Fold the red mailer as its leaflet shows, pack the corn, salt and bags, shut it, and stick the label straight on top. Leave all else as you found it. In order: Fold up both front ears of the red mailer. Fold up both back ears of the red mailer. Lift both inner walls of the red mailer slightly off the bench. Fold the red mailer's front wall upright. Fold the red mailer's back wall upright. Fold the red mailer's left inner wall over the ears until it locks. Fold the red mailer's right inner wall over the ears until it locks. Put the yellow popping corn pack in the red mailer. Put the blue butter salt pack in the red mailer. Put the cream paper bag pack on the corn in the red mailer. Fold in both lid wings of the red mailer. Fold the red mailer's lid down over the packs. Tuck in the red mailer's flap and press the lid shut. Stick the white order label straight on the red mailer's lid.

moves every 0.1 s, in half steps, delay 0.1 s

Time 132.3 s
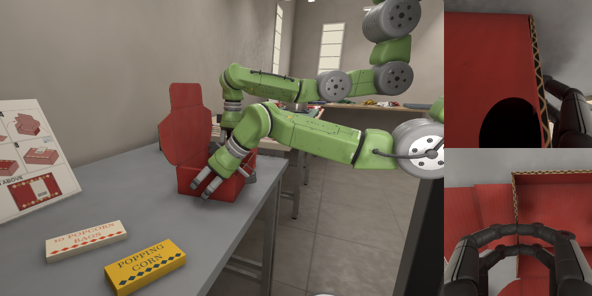C516 R509563454498600501469500405000t518493629i518505627m482507630r482495628e586505449 L488575401443579520468501405014t519515631i518485630m482486631r482515631e591530355

Lr500498499
hold
hold
L503544492t500500499i500505501m500505500r500499500
R506542504 L503536492
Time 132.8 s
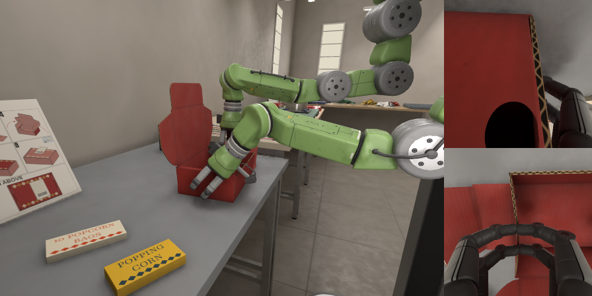C516 R509563453498600501469500405000t518493629i518505627m482507630r482495628e586505449 L488575401443579520468502405013t518515631i518486630m482486631r482515631e591531355

L503530492i500500499m500505500
L501522493t500498500i500503498m500502499r500498499
Rr500527481 Lt500496498i500506496m500505496r500494497
L499522494t500495497i500510495m500508494r500491495
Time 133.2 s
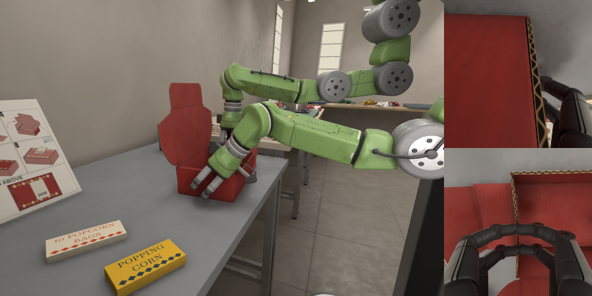C516 R509564454498600501469500405000t518493629i518505627m482507630r482495628e586506449 L488574401443580519468500405012t518514630i518486631m482488632r482514631e591531354

Lt500495497m500509494
Lt500496498i500510495
hold
hold
L502526495
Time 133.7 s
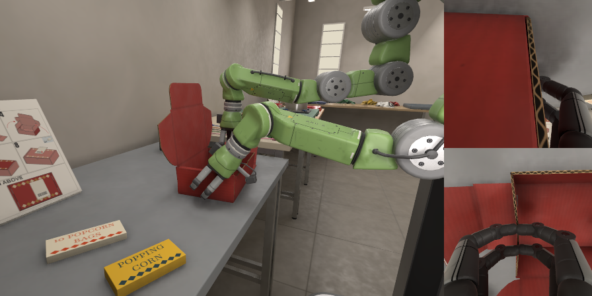C516 R509564454498600501469500405000t518493629i518505627m482507630r482495628e586506449 L488574401442580519469500405009t518512630i518487631m482488631r482512630e592531354

L502530495
L502534495
L502538495
L501542493
L501544493
hold
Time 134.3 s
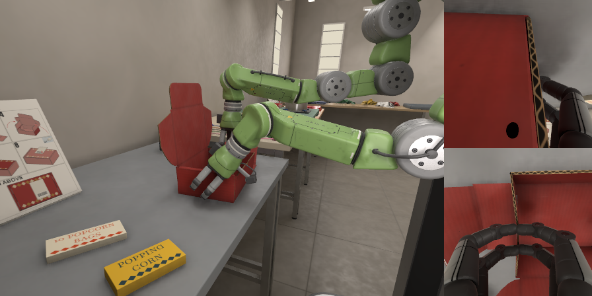C516 R509563454497600501469500405000t518493629i518505627m482507630r482495628e586506449 L488575401443580519469500405009t518512630i518487631m482488631r482512630e591531354

hold
L499546494
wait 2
Lt500493496i500514492m500514492r500488493
Lt500488492i500522485m500521485r500480487
